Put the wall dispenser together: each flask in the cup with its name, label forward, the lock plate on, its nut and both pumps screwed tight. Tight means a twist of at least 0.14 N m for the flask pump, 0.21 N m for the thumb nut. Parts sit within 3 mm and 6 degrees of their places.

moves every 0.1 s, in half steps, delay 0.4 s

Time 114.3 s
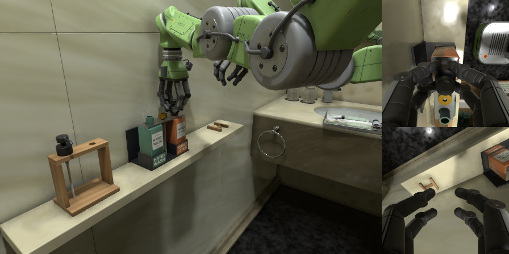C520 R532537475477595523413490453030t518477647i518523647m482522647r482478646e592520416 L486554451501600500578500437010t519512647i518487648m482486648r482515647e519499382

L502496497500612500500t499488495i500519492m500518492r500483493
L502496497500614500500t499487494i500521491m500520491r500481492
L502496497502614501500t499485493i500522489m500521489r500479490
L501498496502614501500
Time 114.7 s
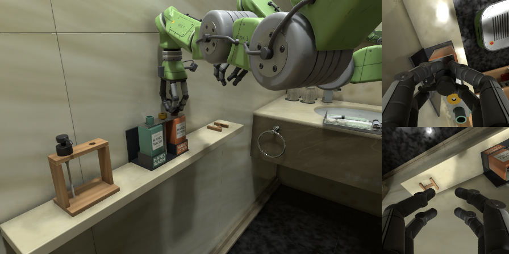C520 R532537475477595523413490453030t518477647i518523647m482522647r482478646e592520416 L486555451500600501547500412005t519510646i518489646m482489646r482511646e519500382

L501498496500614500500
L499496497499612502500
L501498498502612501500
L502498497502614501500
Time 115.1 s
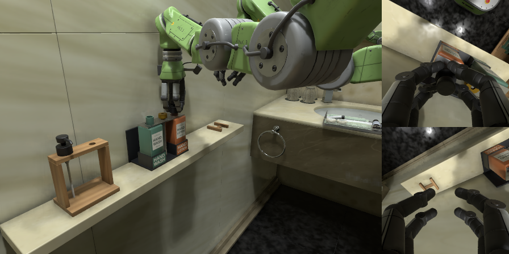C520 R532537475477595523413490453030t518477647i518523647m482522647r482478646e592520415 L486555451500600501468501405004t519510646i518490646m482490646r482511646e519504382

L501496496500614500500
L501496496500614500500
L499496497502612501500
L502498497502612501500
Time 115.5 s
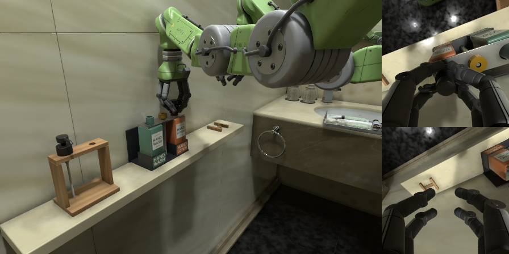C520 R532537475477595523413490453030t518477647i518523647m482522647r482478646e592520415 L486555451500600500406501467003t519510646i518490646m482490646r482511646e519507383

L502498497502606501500
L502496497500568500500
L501496498500528500500
Le496510502
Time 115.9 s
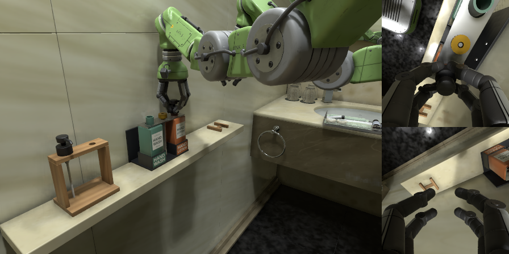C520 R532537475477595523413490453030t518477647i518523647m482522647r482478646e592520415 L486555451500600500407500536003t519510646i518490646m482490646r482511646e519509383

hold
L501496496
hold
Lt499489495i501516493m501515493r501484493
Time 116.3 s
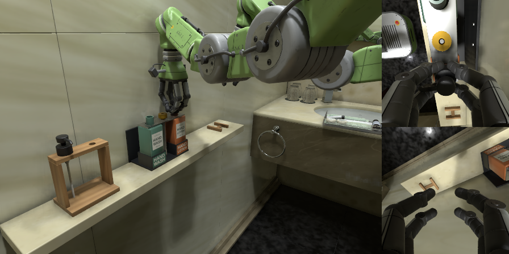C520 R532537475477595523413490453030t518477647i518523647m482522647r482478646e592520415 L486555452500600500429500570003t519510646i518490646m482490646r482511646e519510384

L502496497500498500500t500496499i500506498m500505498r500494498
L502496497500492500500t500501500i500499500m500499500r500501500
L502498497503474499500t500501500m500499500r500501500
L501492496503458499500t500502499i500499499m500499499r500501499
L501458496500460500500t500502499i500499499m500499499r500502499e497476505
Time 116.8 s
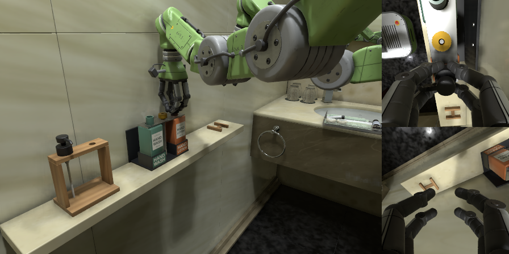C520 R532537475477595523413490453030t518477647i518523647m482522647r482478646e592520415 L486555451500600500429500570003t519510646i518490646m482490646r482511646e519511384

L499424497500466500500t499505500i500494500m500495500r500506500
L501434498500444500500t499506500i500493500m500494500r500506500
L502478494498414499500i500494500r500504500
L501498496498398499500i500497500r500502500
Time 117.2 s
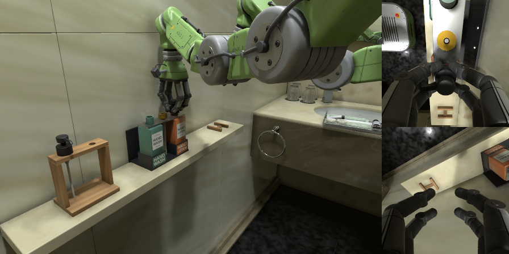C520 R532537475477595523413490453030t518477647i518523647m482522647r482478646e592520415 L486555451500600501418500558008t520512646i518488647m482487647r482513646e519511383

L499500497500394500500
L501498496500392500500
L502498497501392498500
L502498497501392498500
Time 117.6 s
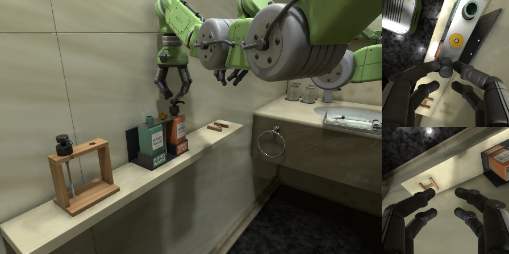C520 R532537475477595523413490453030t518477647i518523647m482522647r482478646e592520415 L486544451500600500402500520021t519519646i518481646m482482646r482519646e518503384

L501500496500394500500
L501498496500394500500
L502498497500394500500e501486498
L501498498500392500500
